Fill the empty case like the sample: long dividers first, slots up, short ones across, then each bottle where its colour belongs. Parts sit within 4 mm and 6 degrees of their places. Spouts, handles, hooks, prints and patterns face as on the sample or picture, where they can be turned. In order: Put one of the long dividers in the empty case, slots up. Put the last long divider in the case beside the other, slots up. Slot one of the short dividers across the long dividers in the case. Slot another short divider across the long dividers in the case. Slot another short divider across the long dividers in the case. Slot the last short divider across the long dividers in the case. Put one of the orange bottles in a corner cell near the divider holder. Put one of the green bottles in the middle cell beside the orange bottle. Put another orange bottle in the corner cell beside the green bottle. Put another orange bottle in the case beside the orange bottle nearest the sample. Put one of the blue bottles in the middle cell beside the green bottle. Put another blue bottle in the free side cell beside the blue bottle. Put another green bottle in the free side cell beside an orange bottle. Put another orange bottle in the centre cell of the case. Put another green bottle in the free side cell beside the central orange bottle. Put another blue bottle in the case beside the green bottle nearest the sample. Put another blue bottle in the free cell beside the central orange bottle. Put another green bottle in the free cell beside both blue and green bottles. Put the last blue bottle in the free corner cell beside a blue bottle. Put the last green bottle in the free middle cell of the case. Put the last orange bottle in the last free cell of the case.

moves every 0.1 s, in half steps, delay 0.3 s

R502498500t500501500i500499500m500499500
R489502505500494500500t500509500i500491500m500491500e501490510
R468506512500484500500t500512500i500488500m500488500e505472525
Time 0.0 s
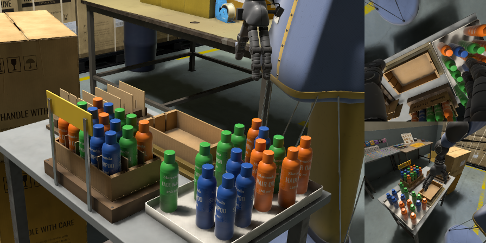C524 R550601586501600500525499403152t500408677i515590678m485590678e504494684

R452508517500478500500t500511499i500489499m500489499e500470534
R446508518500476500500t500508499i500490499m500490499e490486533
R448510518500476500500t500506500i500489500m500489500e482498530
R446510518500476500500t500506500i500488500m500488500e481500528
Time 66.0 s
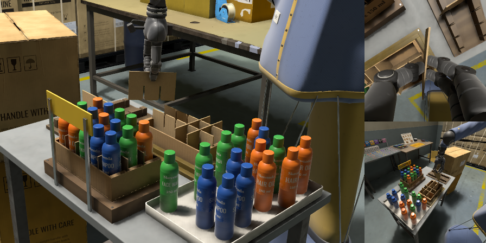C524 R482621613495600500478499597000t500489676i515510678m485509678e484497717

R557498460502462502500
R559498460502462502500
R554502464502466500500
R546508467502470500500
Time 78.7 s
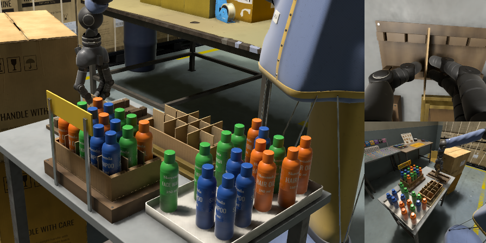C524 R430650633500600499572500570013t500482677i515517678m485517678e465528732

Rt500505500i500495500m500496500
hold
Rt500505500i500495500m500496500
Rt500505500i500495500m500496500
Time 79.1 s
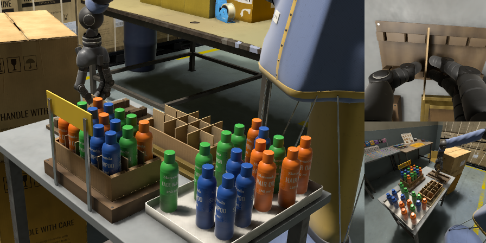C524 R430649633500600499572500570013t500482677i515517678m485517678e465528732

Rt500505500i500495500m500496500
Rt500501500i500499500m500496500
Rt500502499i500498499m500499500
Rt500507497i500495497m500497498
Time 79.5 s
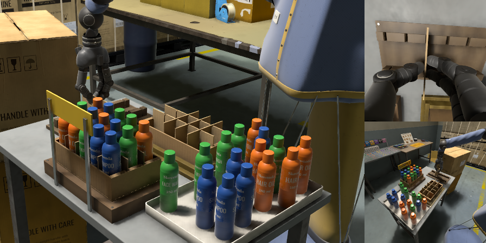C524 R430649633500600499572500570001t500488677i515511678m485512678e465528732

Rt500512495i500491496m500493497
Rt500515493i500489495m500490496
R502482498
R502452498t500513494i500488496
R502420498
R502398498
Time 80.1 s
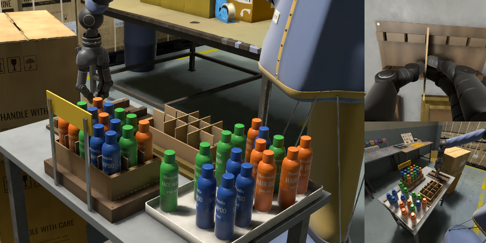C524 R430649633500600499572500570000t500490676i515510678m485511678e465528732

R508396497500496500500e525442495
R519410490500488500500
R534434484502478500500
R547464479502470500500
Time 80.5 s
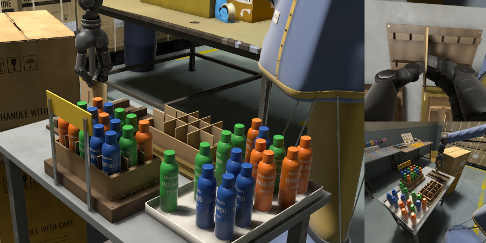C524 R430632633500600499571501570000t500490676i515510678m485511678e468520733

R555486476502464502500
R557496476502462502500
R557498476500462500500
R557498474500462500500
